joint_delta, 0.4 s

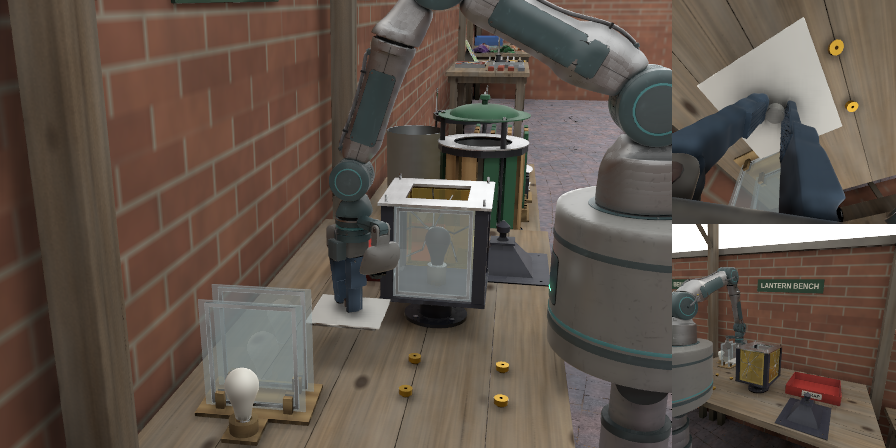R joints -10 54 108 1 18 -44, 528 91 124, 0 1 -100, -80 59 1, 21. Torso joints 327. Base. Camera 81 1335 684, 34 -89 -29, -93 -36 -1

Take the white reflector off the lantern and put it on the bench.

R502607444503445494494 B500500500
